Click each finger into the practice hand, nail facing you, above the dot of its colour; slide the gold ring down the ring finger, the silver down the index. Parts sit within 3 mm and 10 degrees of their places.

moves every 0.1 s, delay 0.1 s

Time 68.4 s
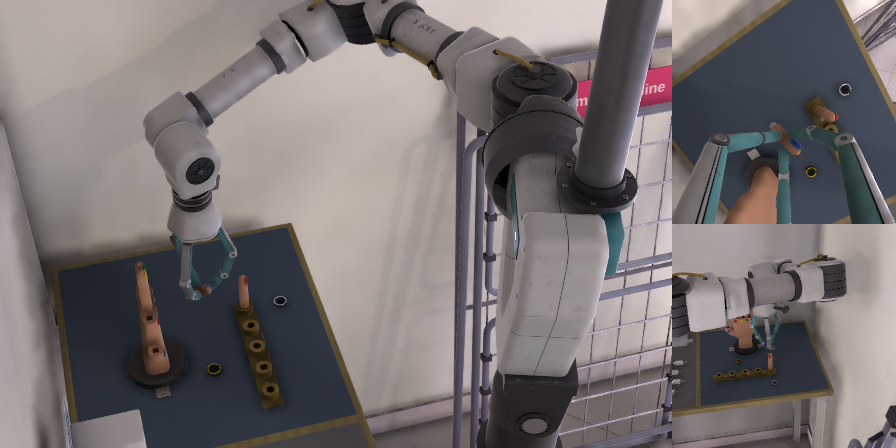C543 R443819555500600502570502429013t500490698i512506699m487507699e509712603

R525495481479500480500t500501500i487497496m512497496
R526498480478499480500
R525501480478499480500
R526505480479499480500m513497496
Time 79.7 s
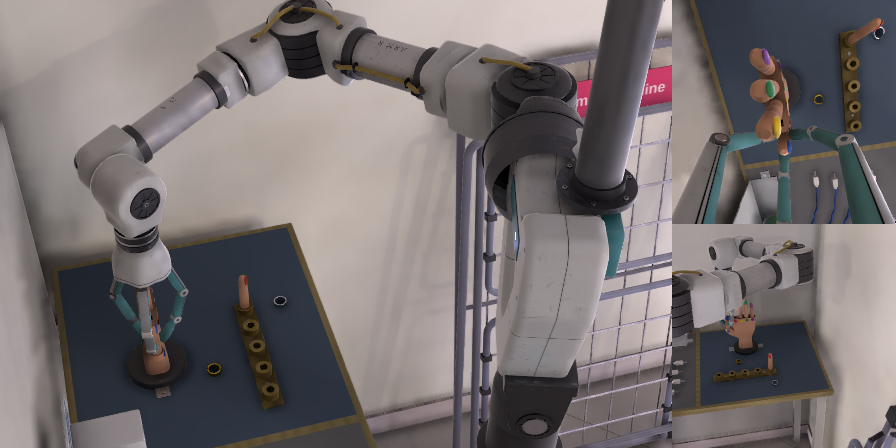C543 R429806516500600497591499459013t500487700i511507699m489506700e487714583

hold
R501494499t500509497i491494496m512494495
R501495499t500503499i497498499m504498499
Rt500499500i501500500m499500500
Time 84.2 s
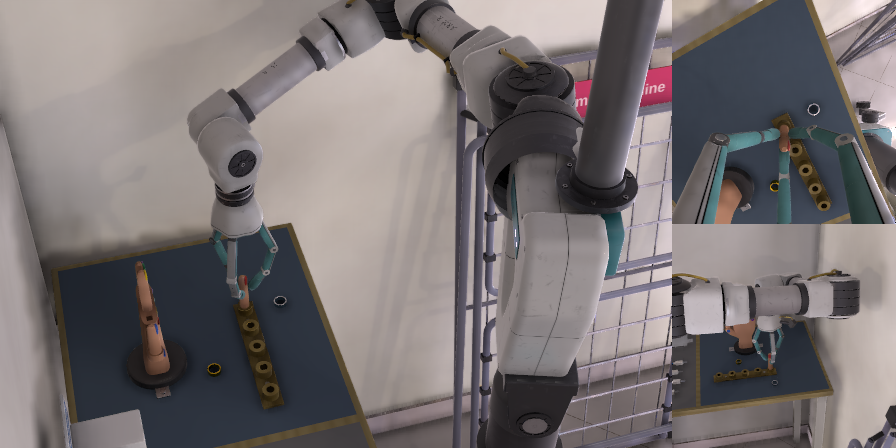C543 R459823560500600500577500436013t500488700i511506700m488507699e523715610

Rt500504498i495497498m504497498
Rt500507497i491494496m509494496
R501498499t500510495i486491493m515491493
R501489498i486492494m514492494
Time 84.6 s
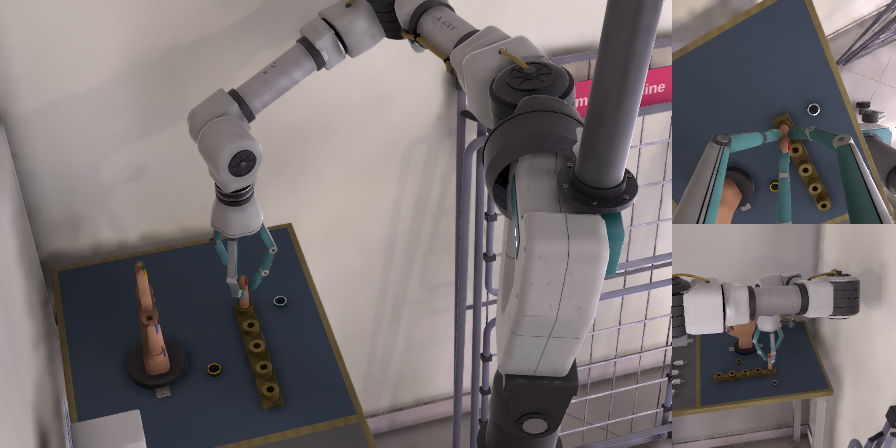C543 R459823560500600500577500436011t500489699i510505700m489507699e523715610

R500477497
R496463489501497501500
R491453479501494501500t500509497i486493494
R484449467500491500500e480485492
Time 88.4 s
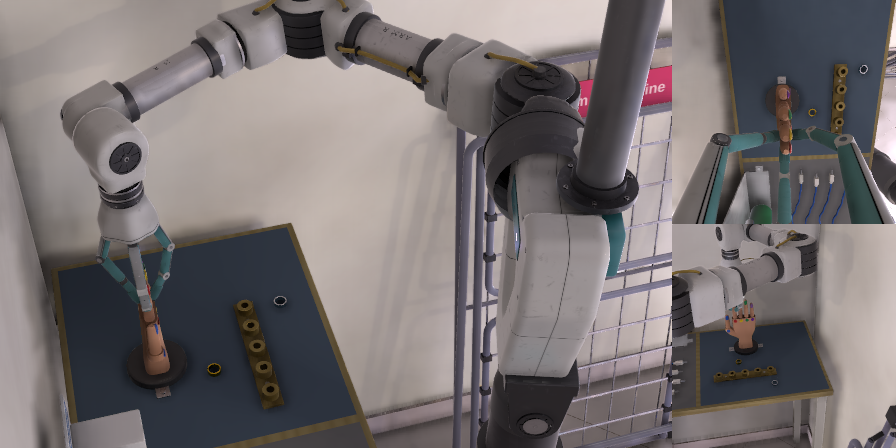C543 R426791523503600499596497473010t500491698i510506698m489507698e488707584

R501508499
R501500499
R502495499
R502492499
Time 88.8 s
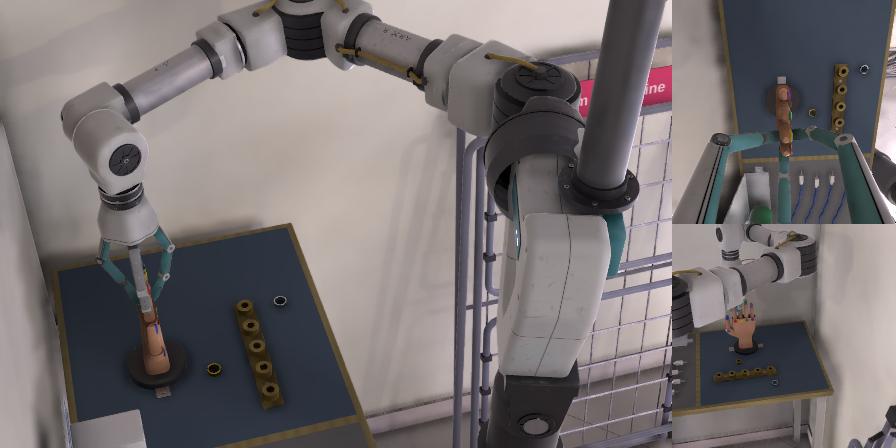C543 R426792523503600499596497473010t500491698i510506698m489507699e488707584

R502492499
hold
hold
hold
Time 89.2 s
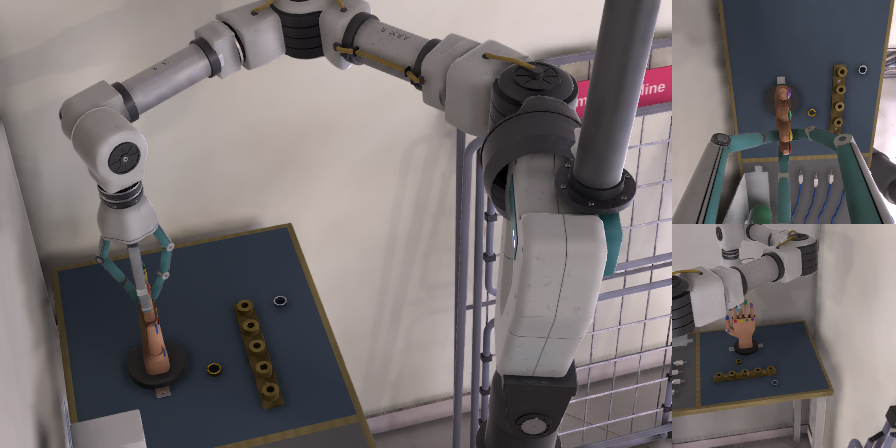C543 R426791523504600499596496473010t500490698i510505699m488506699e488707584

R501495498t500505498i493496497m507496497
R501496498t500499500i500501500m500500499
Ri501501500m499500500
Rt500498500i501501500m499501500
R502498499t500498500i501501500m498501500
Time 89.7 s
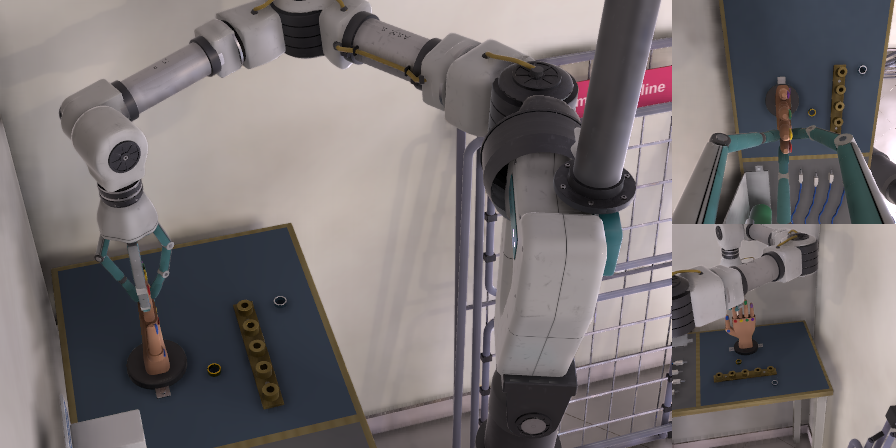C543 R426790523503600499596497473013t500489699i512506699m487507699e488707584

R501497499t500497500i502501500m498502500
R501489499t500491501i507504500m493504500
R502480497500501500500t500489501i509505500m492505500
R505471486501507500500t500491500m494504500
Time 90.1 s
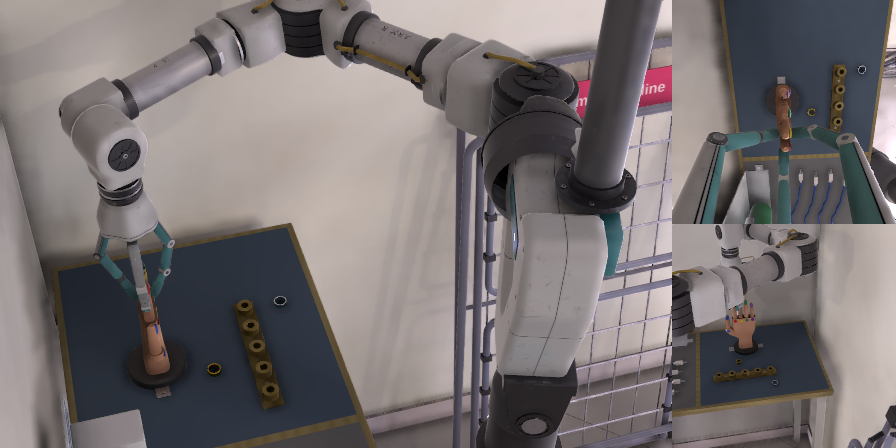C543 R426789523503600499596497473021t500484699i515508699m484509700e488706584

R510468473501514500500t500495500
R520474459501521500500i501501500
R529486454501525501500
R538509462501527501500e497502496
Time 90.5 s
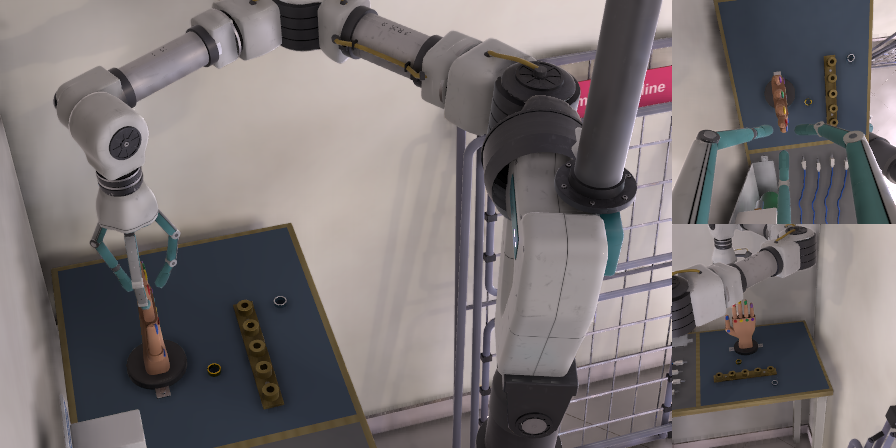C543 R429780517503600499592497461037t500475699i522512699m478513700e486702582

R541529477501528501500e503508504
R539545493501529500500e510517513
R534554506500529500500e513525515
R527557515500529500500e516526518
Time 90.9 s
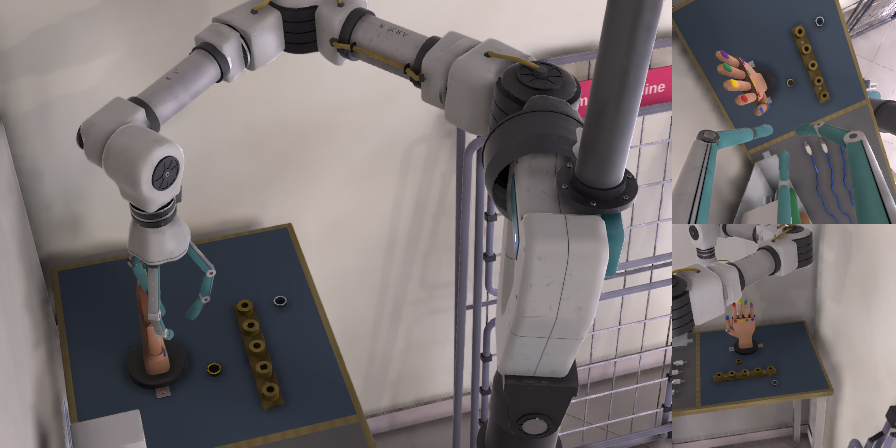C543 R442789507502600500573499432038t500475699i522512699m478513700e487706583

R522560519500528500500
R517559523500528501500
R513559526501528501500
R509558529501528501500
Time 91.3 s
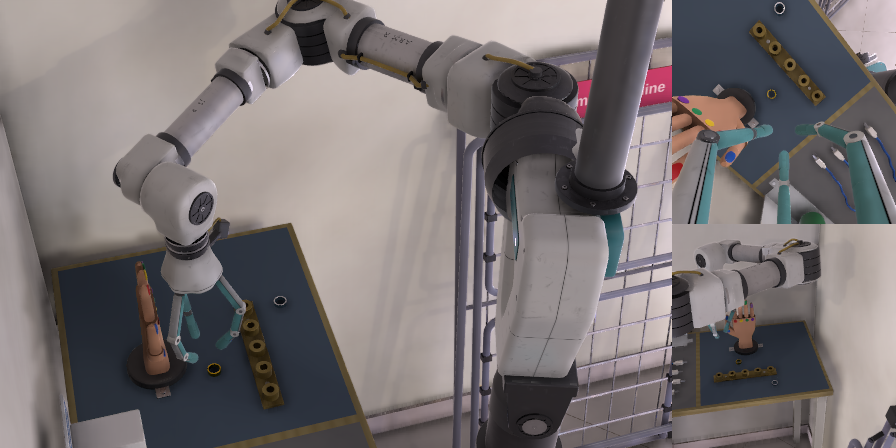C543 R449809514501600500547499412038t500475699i522512699m478513700e492715589

R506557530501528501500
R502552528500527501500
R500546524500525501500
R500536516500517501500
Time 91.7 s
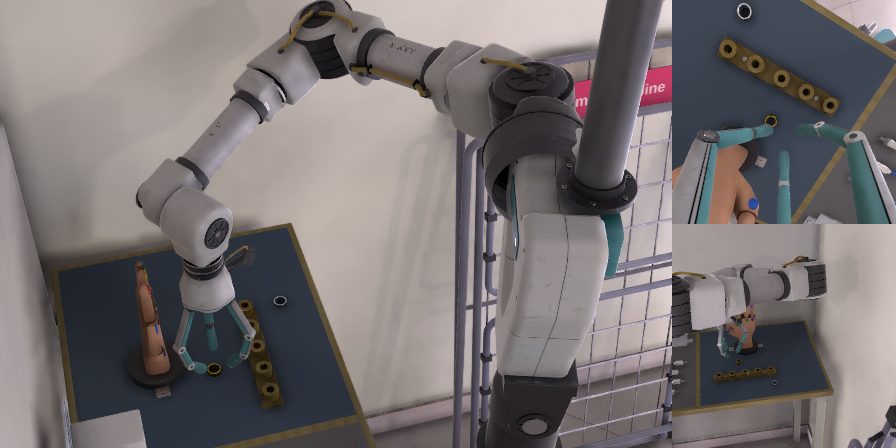C543 R450826523501600500521500402038t500475699i522512699m478513700e496721591

R501526507
R501515501
hold
hold
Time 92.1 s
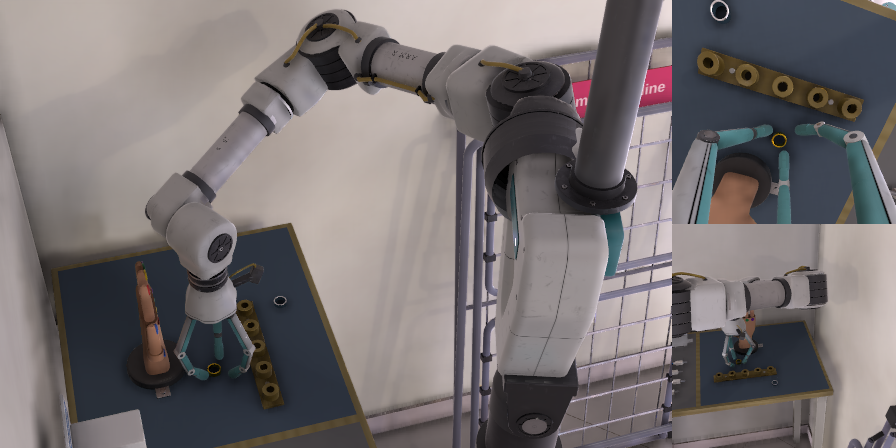C543 R450836527500600500506500400038t500475699i522512699m478513700e498726592

hold
hold
Rt500503501m504498501
hold
Rt500504500m504497500
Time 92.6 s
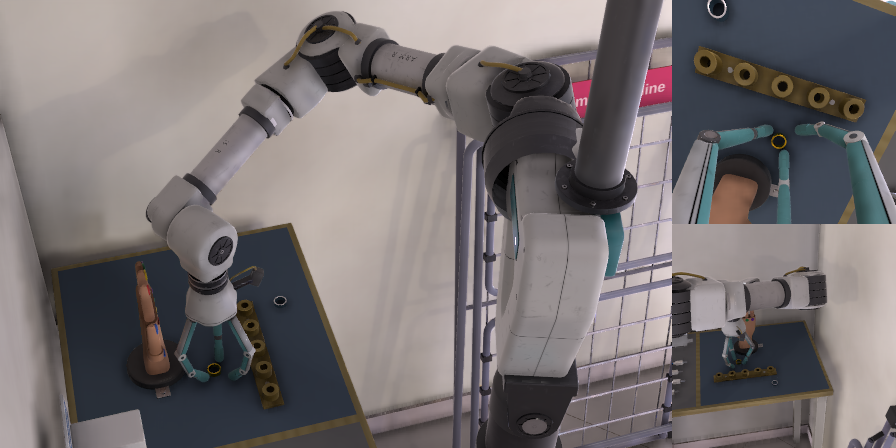C543 R450837527500600500506500400035t500476700i522512699m480512700e498727592

Rt500505499m505497499
Rt500505499m506497499
Rt500505500
Rm504497499
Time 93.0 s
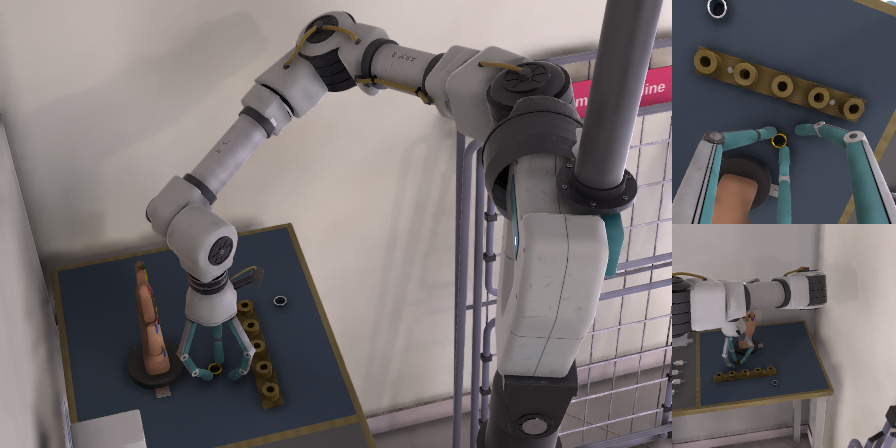C543 R450837527500600500506500400028t500481699i522512699m485510700e498726592

Rm504495499
Rt500505500m504494499
Rt500506499m504492498
Rt500507498m503492498
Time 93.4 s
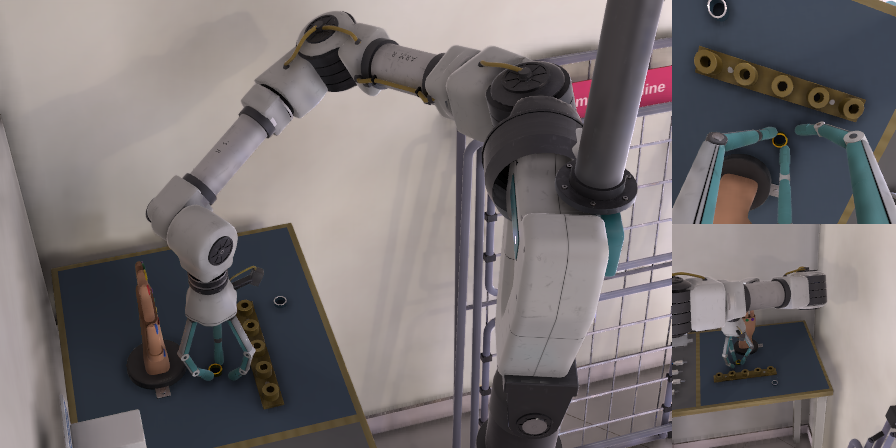C543 R450837527500600500506500400027t500483701i522512699m486510700e498726592

hold
hold
hold
R501489499500501500500e500493502
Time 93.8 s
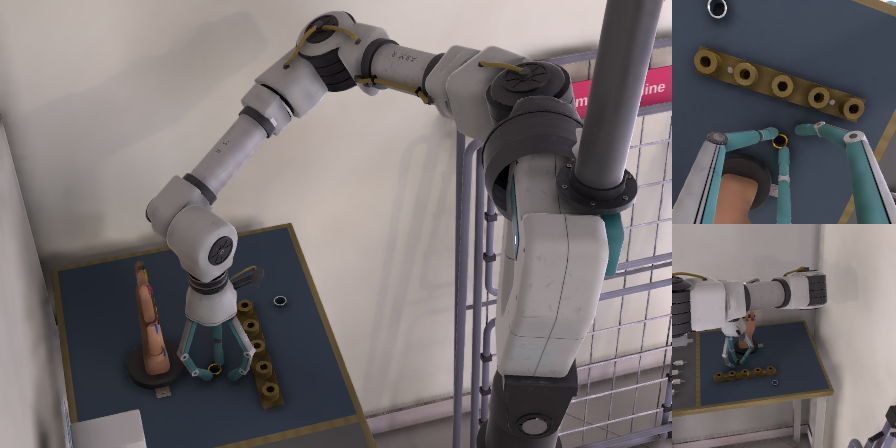C543 R450837527500600500506500400027t500484700i522512699m484509700e498726592

R501477499500502500500
R500459499500504500500
R499446499500505500500
R498436500500507500500
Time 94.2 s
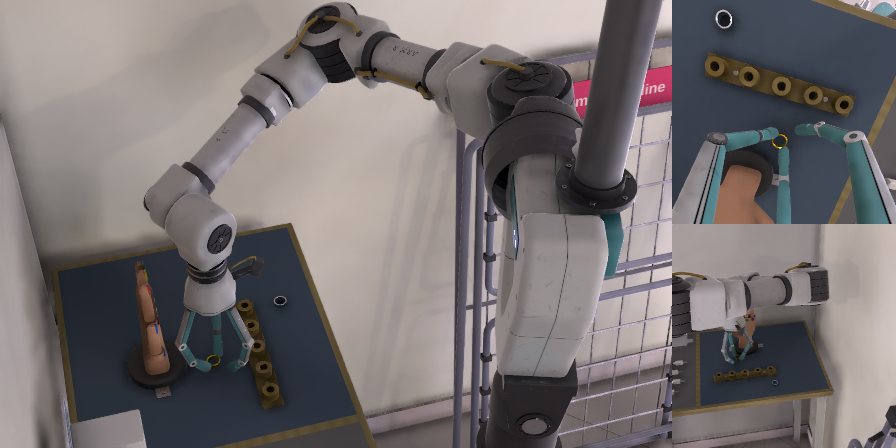C543 R450829527500600500503500400027t500484700i522512699m484509700e499723593

R497431500500507500500
R495429500500508499500e504469508
R492429501500508499500
R488430501500508499500
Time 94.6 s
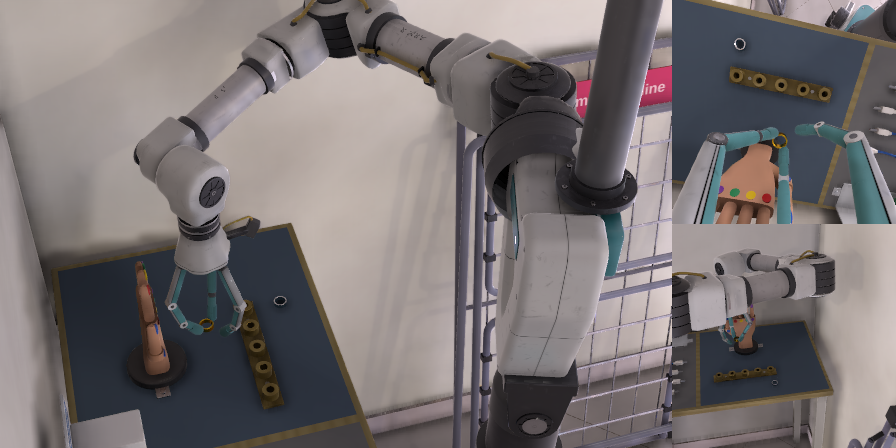C543 R449807527500600500495500400027t500484700i522512699m484509700e501714596

R483431502501508500500
R476434504501508500500
R468440506500508500500
R459455507500508500500
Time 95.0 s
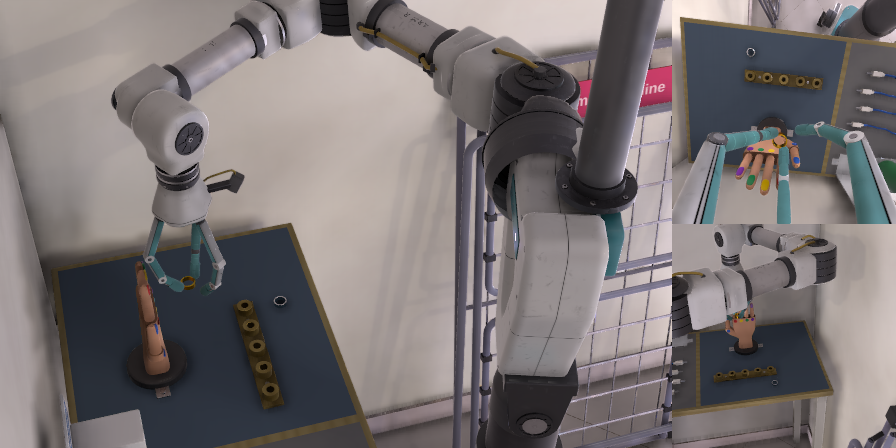C543 R442784529500600500486500401027t500484700i522512699m484509700e500705596

R454472508500507500500
R460492508501507500500
R470503505500506500500
R484506503
